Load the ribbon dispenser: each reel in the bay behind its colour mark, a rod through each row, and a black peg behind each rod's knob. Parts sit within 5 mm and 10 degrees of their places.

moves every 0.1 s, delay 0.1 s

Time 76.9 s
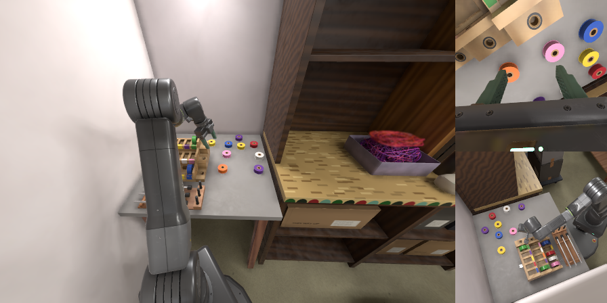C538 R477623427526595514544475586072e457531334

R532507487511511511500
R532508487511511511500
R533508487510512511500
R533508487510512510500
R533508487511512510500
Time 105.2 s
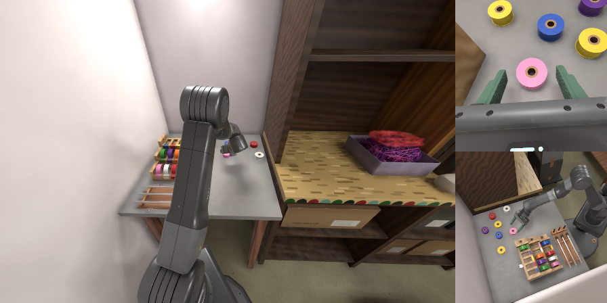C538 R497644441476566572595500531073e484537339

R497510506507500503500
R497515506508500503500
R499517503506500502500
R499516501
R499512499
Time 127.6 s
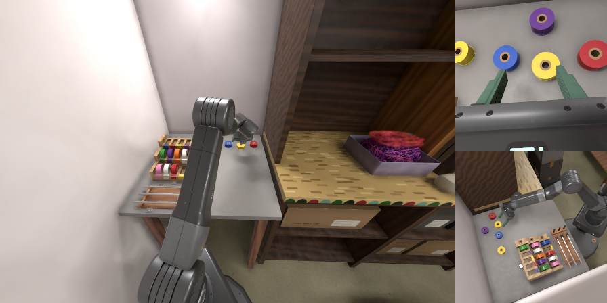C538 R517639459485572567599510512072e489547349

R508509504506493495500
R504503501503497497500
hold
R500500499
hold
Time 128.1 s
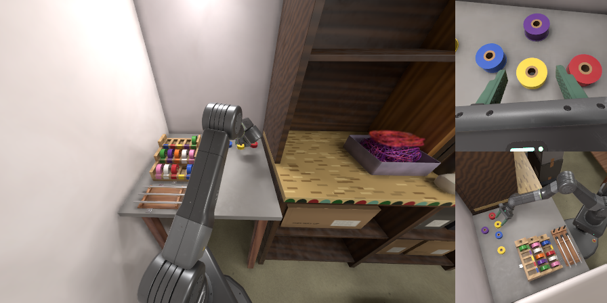C538 R522644462483567572597500523072e494551352

hold
R498500502503500501500
R497503505505500501500
R498510507507500502500
R498515506508500502500
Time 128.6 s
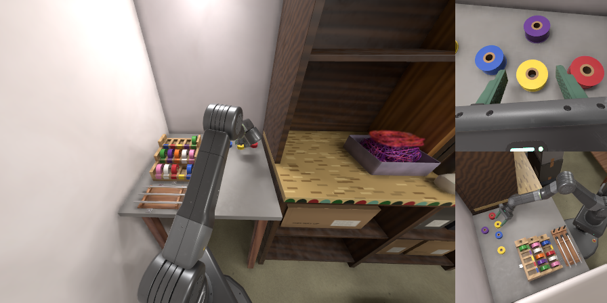C538 R521646464482563575597500523072e495554353

R499518503506500501500
R499516500
R499512499
R500506499
hold
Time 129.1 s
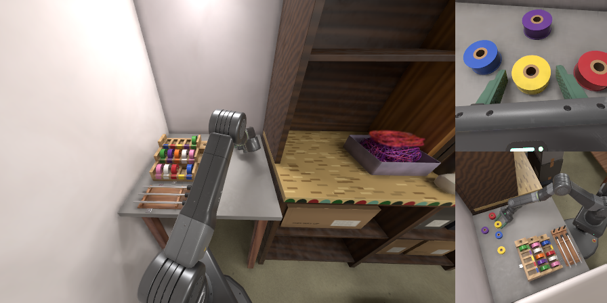C538 R520654466481558580597500523072e497558356

hold
R499499498500500500480
hold
hold
hold
hold
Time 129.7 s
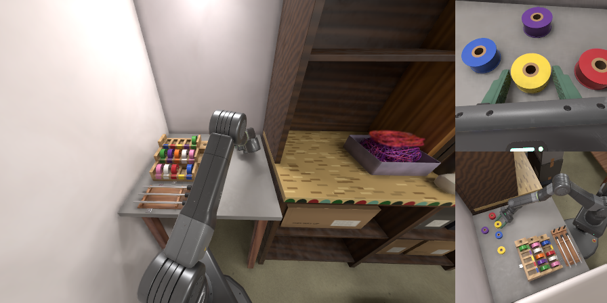C538 R521655466481558579597500523055e498559356

hold
hold
R500498499501500500496
hold
hold
R499499499
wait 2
R499494498499501501505
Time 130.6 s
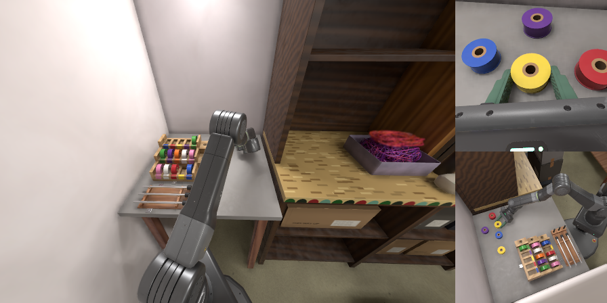C538 R520655466481557580597500523055e498559356

R497488496498502502500
R491481490495505505500
R485477485492508508500
R481476480489511509500
R478478478488512509500
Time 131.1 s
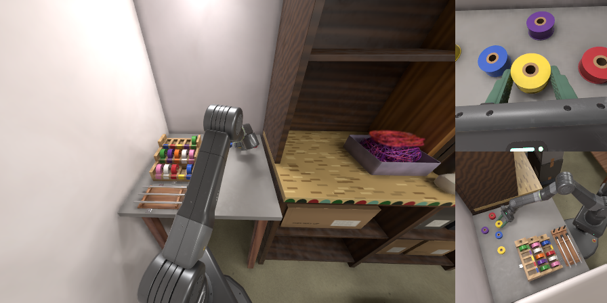C538 R517648462483562577598509515055e493552352

R476480477489511510500
R475482477489511510500
R475483476489512510500
R474483476488512510500
R474483476488512511500
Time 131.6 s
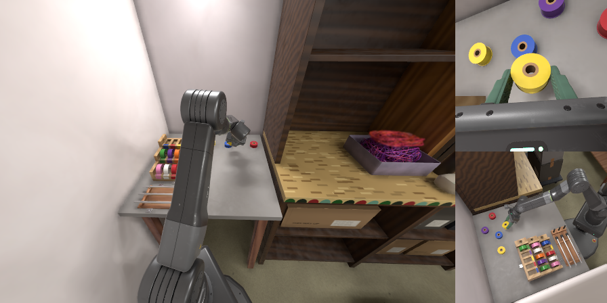C538 R503637449486575564595529487055e479536340

R473484476489512511500
R473485475489511511500
R473485474489511510500
R472486474489512510500
R472487474488512511500
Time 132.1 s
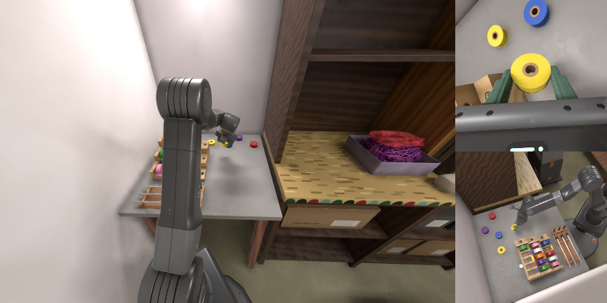C538 R488628436483585550582541459055e472528330

R472487475488511511500
R471488475489511510500
R470489474489511510500
R470489474489511511500
R470490474489511511500
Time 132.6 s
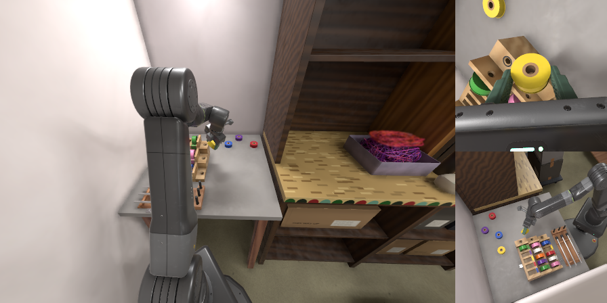C538 R472622423475590536561544434055e467523321

R470491474488512510500
R469493474488512510500
R469496474489511510500
R469498474489511511500
R469501475489511511500
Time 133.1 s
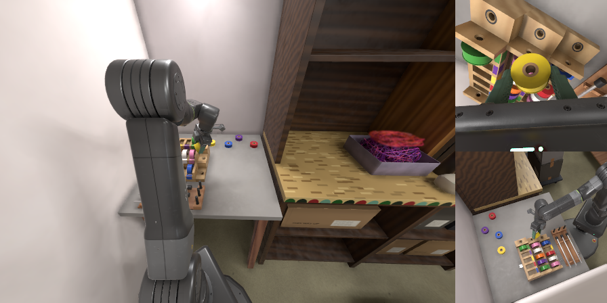C538 R455619409464590523536536414055e464520314

R469506476489511510500
R471512478489511510500
R475519482489511511500
R480525486489511511500
R486527492490510509500
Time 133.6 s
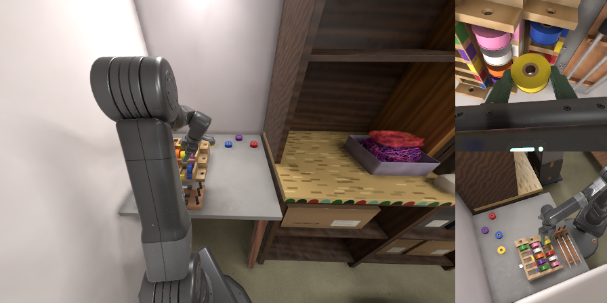C538 R440626398450585514510521403055e462521316

R492525496491509507500
R496516498494506505500
R499507499498503503500
R500502498
R500500498
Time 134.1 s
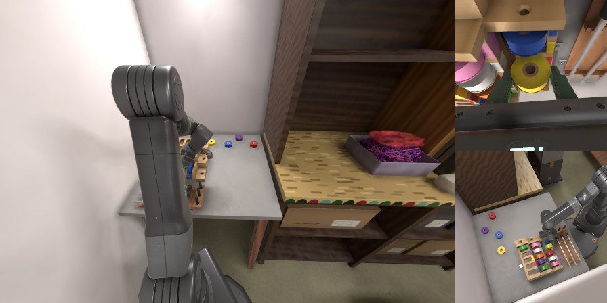C538 R437636396443581511497511401055e462523322

hold
hold
R500502500
R499506500
R499511501
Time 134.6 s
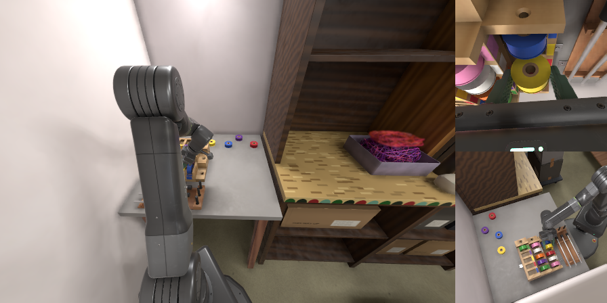C538 R437637397443581511497511401055e462524322

R500514501
R500514500
R500511499
R500506500
R500503499500500500510
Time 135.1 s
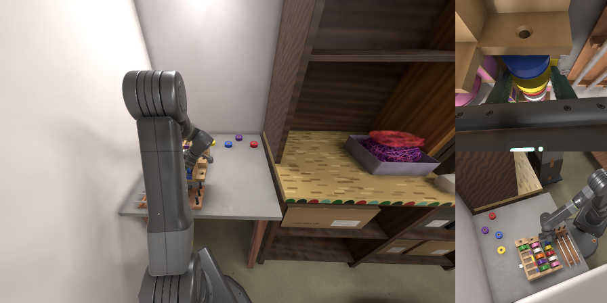C538 R437644397443581511497511401055e462527328

R500501499500500500504
hold
hold
hold
hold
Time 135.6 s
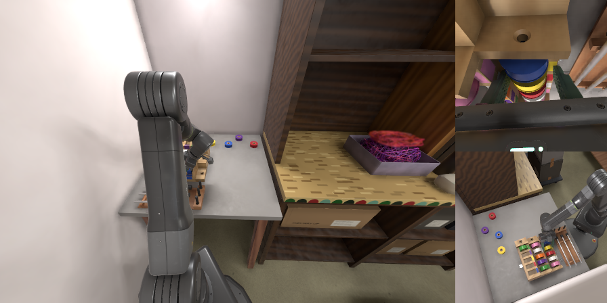C538 R437644397443581511497511401059e462527328

hold
hold
R502494498
R504487497500499499500
R509478497502498498500
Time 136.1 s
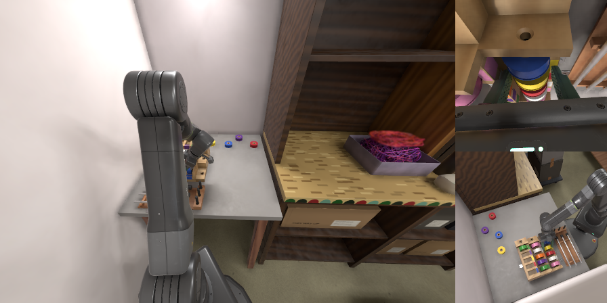C538 R438642397443582510497510401059e462526326

R514471498504496496500
R521470502506493493500
R527473508508490491500
R532479513510488490500
R535485517510488489514
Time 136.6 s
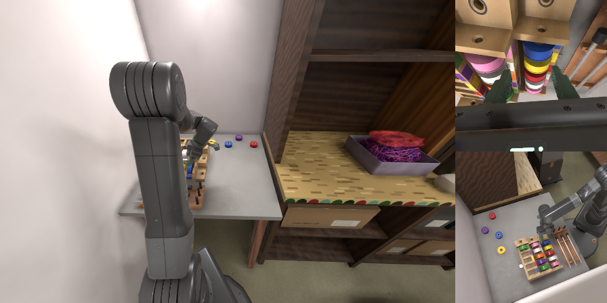C538 R448628400451586513512521403059e464522319

R536491519510489489500
R536495520510489489500
R537497522510489489500
R536498523510489489500
R536500523510489489500
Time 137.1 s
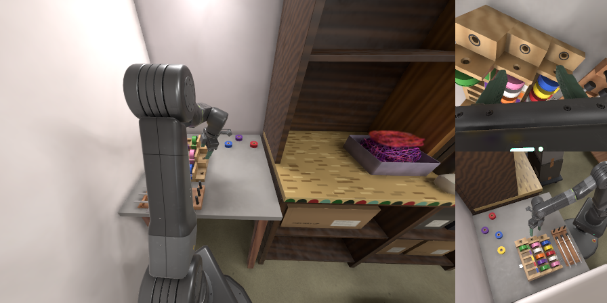C538 R471625413467592521540534415073e469523322

R535502523510488489500
R535503523510488489500
R535503523510489489500
R535503523510489489500
R534504524510489489500
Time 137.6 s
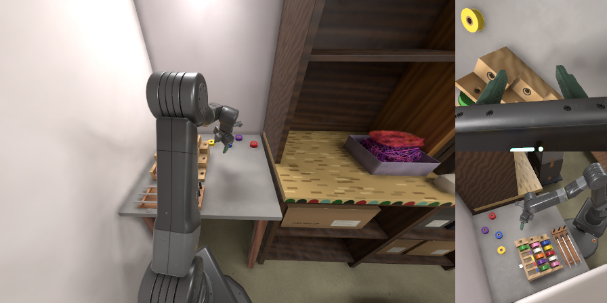C538 R488626425479593531563537432073e473527328

R535505524510489489500
R534506524510489489500
R534506524511489489500
R533506524511489489500
R533507524510489490500
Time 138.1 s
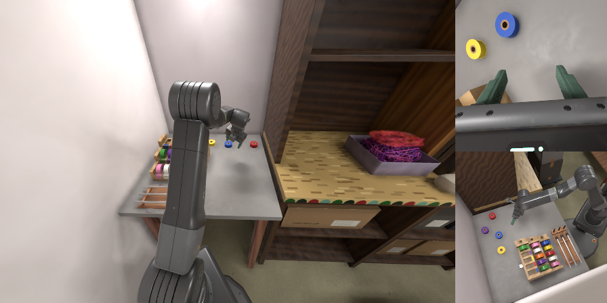C538 R508630439490589545583533454073e479533336

R533508524510489490500
R533508524510489489500
R532508524510489489500
R531509524510489489500
R532510524511489489500
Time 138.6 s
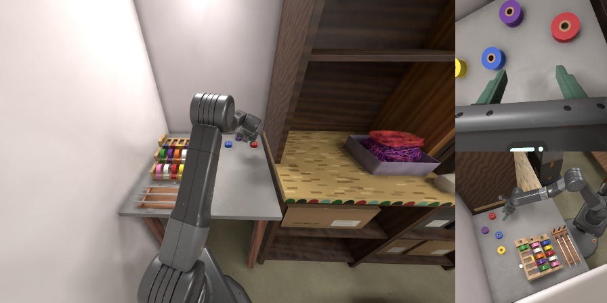C538 R526635453495580559595521479073e488542345

R531510524511488489500
R530511522510489490500
R526513519509490491500
R520512516508491492500
R513508509505494494500
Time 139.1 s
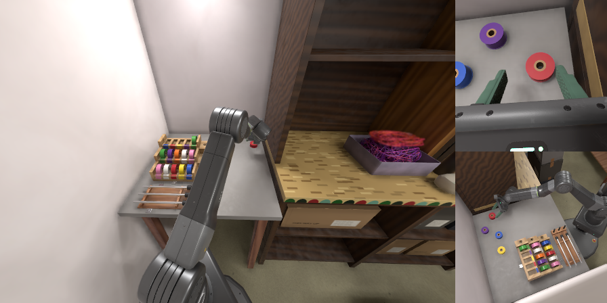C538 R542642465495569572600504502073e498555353

R505504503503498497500
R501501500
hold
hold
hold
R499500502502500500500
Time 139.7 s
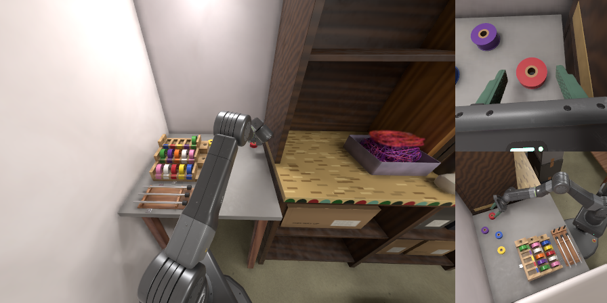C538 R544644467496567574600500505073e501559355

R499503506505500500500
R499510508508500500500
R499515508509500500500
R499517504506500501500
R500516500
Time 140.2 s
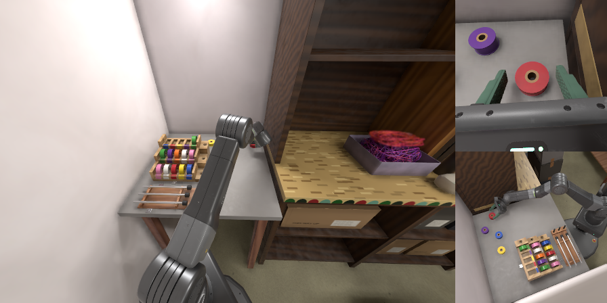C538 R544649471496559581600500505073e503563357

R500511499
R499506499
R499501499
hold
R500499499500499500479
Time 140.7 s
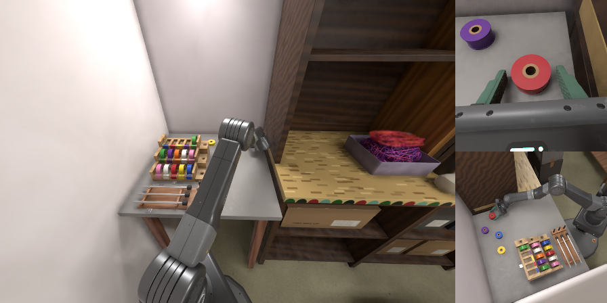C538 R544655471495557582600501506073e505566358

hold
hold
hold
hold
hold
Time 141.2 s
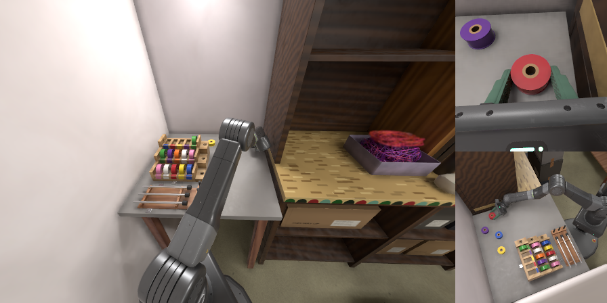C538 R544655471494558582600501506056e505567358

R499498498500500500495
hold
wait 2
R499494499500501500500
R497487498498503502500
R489477496495506505500
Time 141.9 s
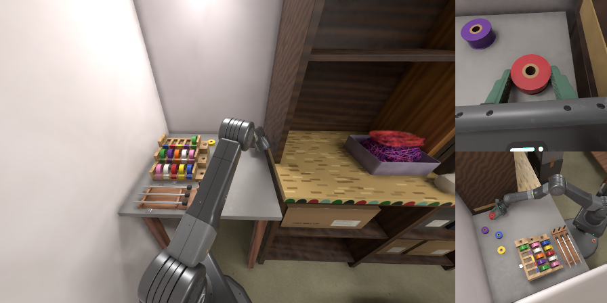C538 R544654471495558581600501506055e504566358

R482471494492508507500
R474470492490510509500
R469473490489511510500
R466476490489511510500
R464478489489511511500
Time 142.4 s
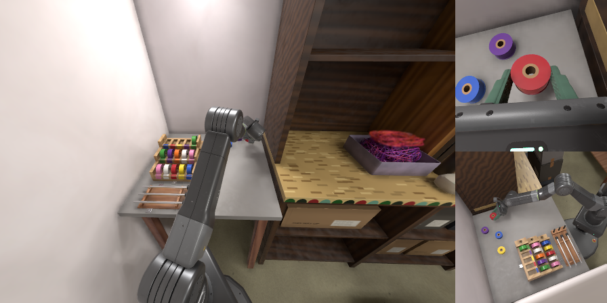C538 R533640468498569572598514489055e493554354

R463479489490512511500
R462480489489512511500
R461481489489511511500
R461482489489511511500
R460482488489511511500
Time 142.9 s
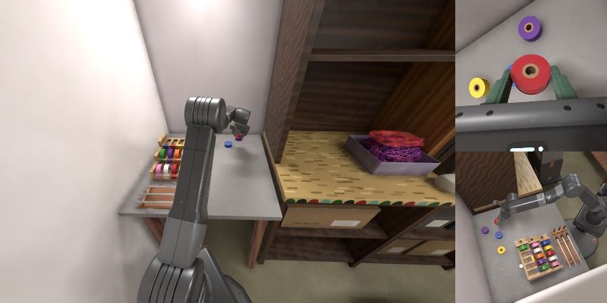C538 R510628462496583555587530462055e479544349

R460482488489511510500
R459484488489511510500
R459485488490511511500
R459484488490511511500
R458485488489511511500
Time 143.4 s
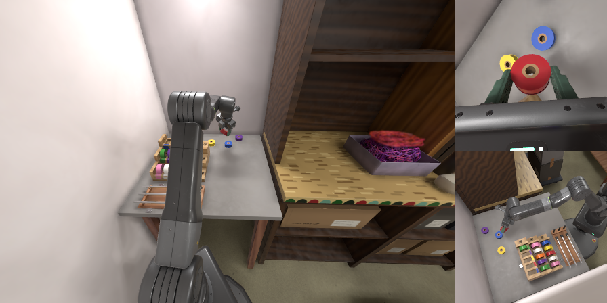C538 R490621457490591541572535440055e472541347

R458486488489511511500
R458487488489511511500
R457487488489511511500
R457488488489511511500
R456489488490510511500
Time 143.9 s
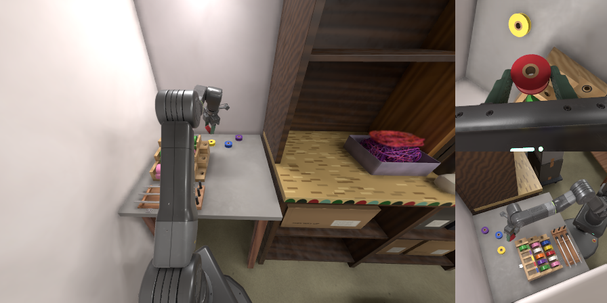C538 R467613451478594524550532419055e465540346

R456490488490510511500
R456491488489511511500
R456492488489511510500
R456495488489511510500
R455498488489511511500
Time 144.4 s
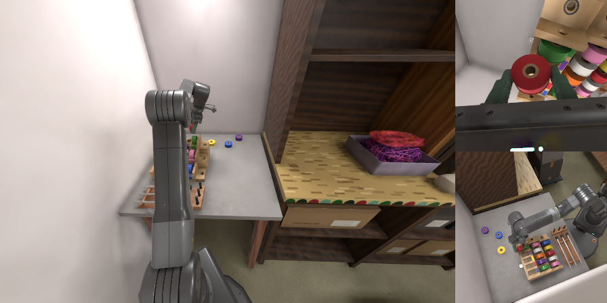C538 R443609445463592511525522406055e458540346

R457503489490511511500
R460509489490511511500
R468515491490510510500
R477518494492508508500
R488514496495505505500
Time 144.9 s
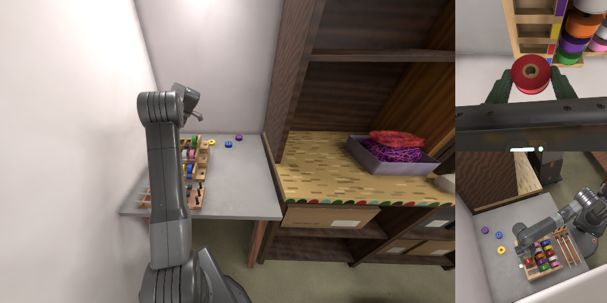C538 R420614440446584502501503400055e453542348

R496507497498502503500
hold
R500500499
hold
hold
R500504498
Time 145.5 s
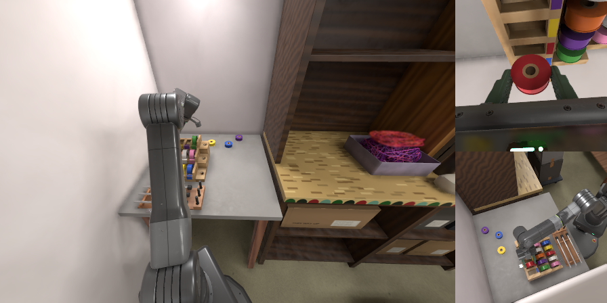C538 R418617440442582501498500400055e453543348

R500510499500501500500
R500515499
R500517498
R500513499
R500507499500500500510
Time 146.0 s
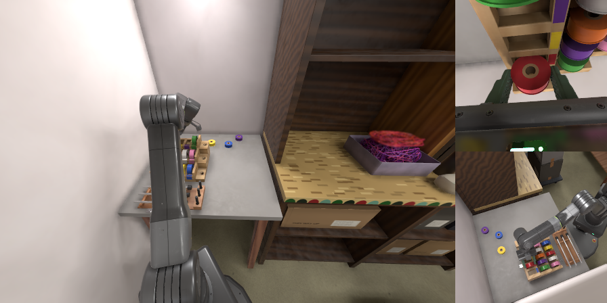C538 R418624440442582502497500400055e453545350

R500502498500500500504
hold
hold
hold
hold
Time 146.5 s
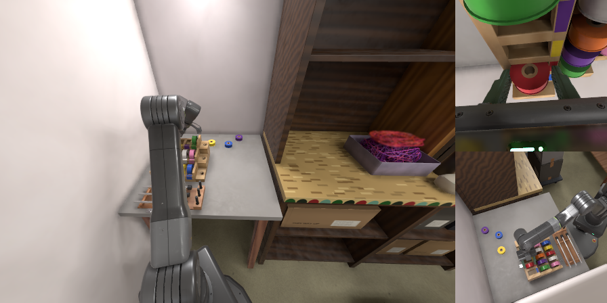C538 R418626440442582502497500400059e453545350

hold
hold
R502493499
R505485499501499500500
R510475499502498497500
R517469501503496493500
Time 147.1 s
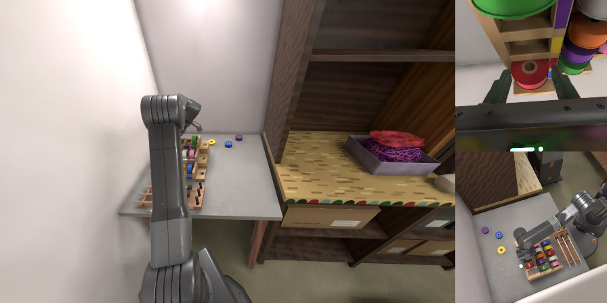C538 R420622440443582502498500400059e453543348

R526470505505494489500
R534477510507492486500
R540486515508491485500
R543495518507491485513
R544502519507491484500
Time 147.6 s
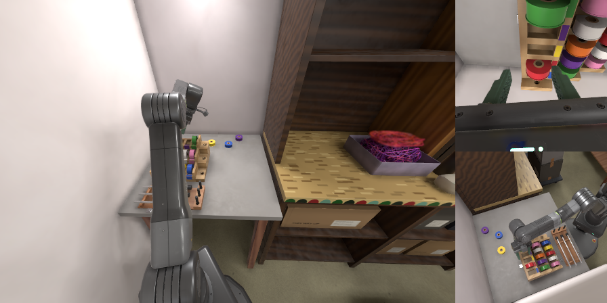C538 R435610445460592505511510401059e455543349

R543506520508491484500
R542509520508491484500
R542510521508491484500
R542512521508492484500
R541513520508492484500
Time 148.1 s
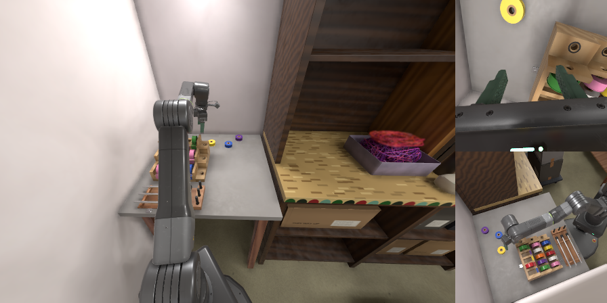C538 R461614458490598515534517407072e458552357

R541515520508491484500
R540516521508491484500
R539517521508491485500
R539517521508491485500
R539518521508491484500
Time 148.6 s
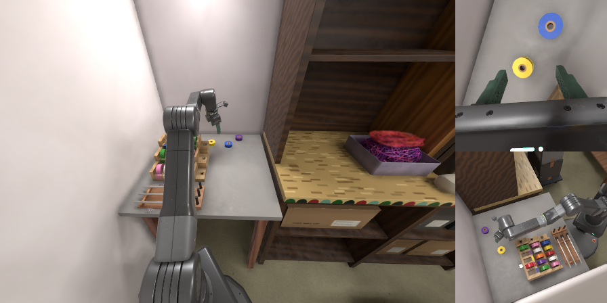C538 R483623470514595529554517417072e462558362

R537518521509491484500
R536519521509491484500
R537519521508491484500
R536522521508491484500
R534522520508491485500
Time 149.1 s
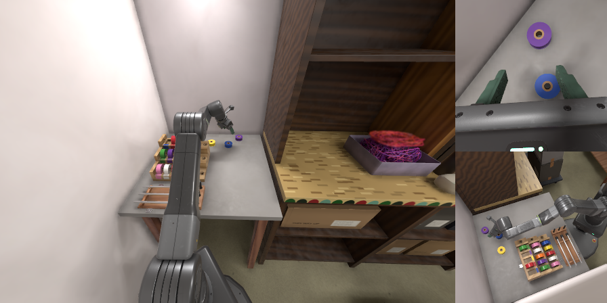C538 R502632481533583544570510429072e466565366

R529521517508492486500
R523519513507493488500
R514514507505495492500
R506507503
R501502500501499499500
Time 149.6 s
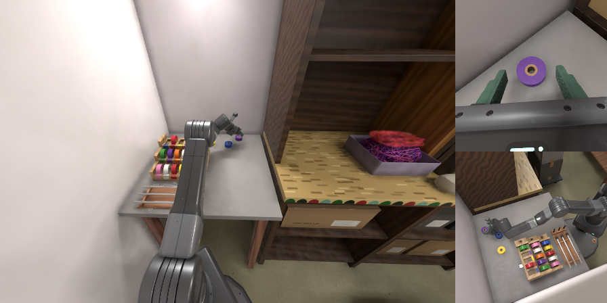C538 R517643489544568559580500440072e472573370

hold
hold
hold
R502501502503501498500
R504504505505501497500
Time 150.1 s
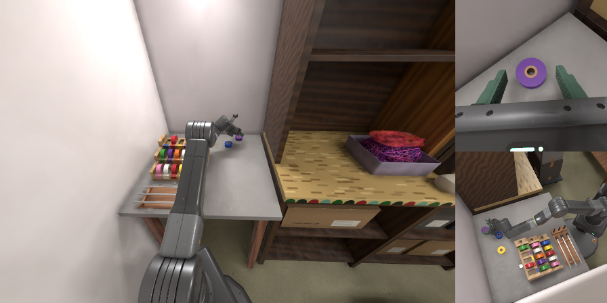C538 R517644490544567560580500440072e472574371

R505510506506500496500
R505514506507500495500
R502519503505500496500
R500517500
R499511498
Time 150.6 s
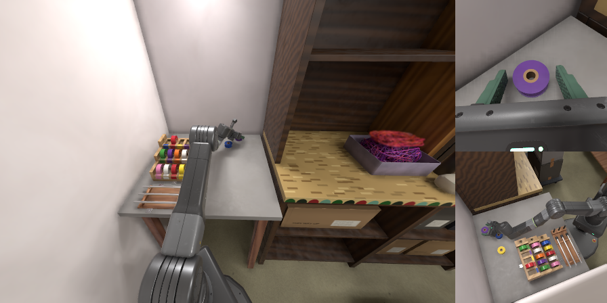C538 R519652493549557565580500440072e475580373

R500505499
R500501499
hold
R499499498500500500480
hold
hold
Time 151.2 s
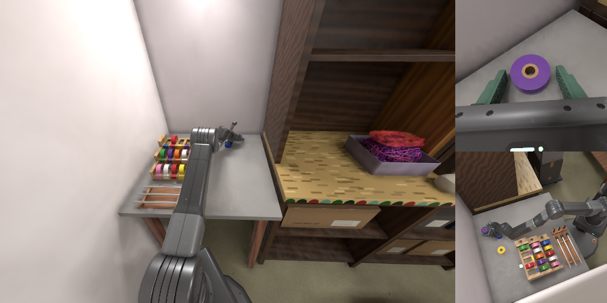C538 R519655493549557565580500440072e475582374

hold
hold
hold
hold
R500498499500500500495
hold
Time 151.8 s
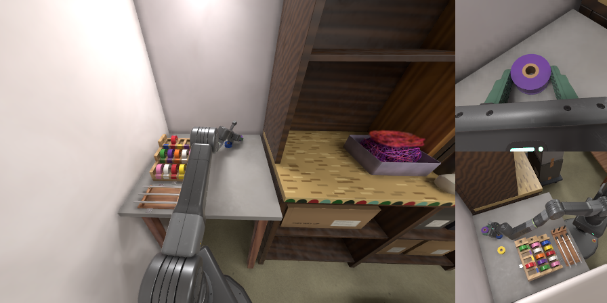C538 R519655493549558565580500440056e475582374

hold
R500499498
R500498498
R499493498501500501500
R498486498502501503500
R496476496503503508500
R492467494504505512500
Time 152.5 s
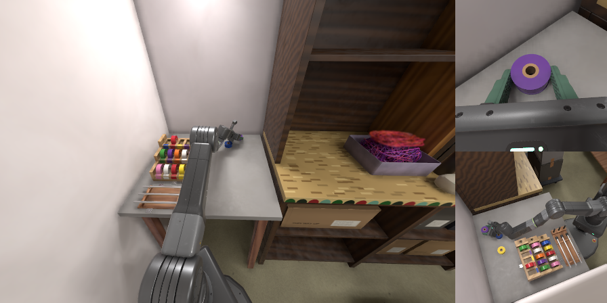C538 R519651493548558566579504439055e474578372

R488463491504506515500
R485463489505507516500
R482464487505507516500
R480465486505507516500
R478466485505507516500
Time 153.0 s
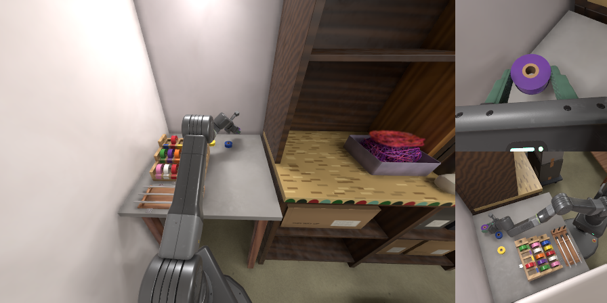C538 R512634489539564566568529432055e471565366

R477468485505507517500
R476469484505507517500
R475470483505507516500
R473471482505507516500
R473471481504507517500
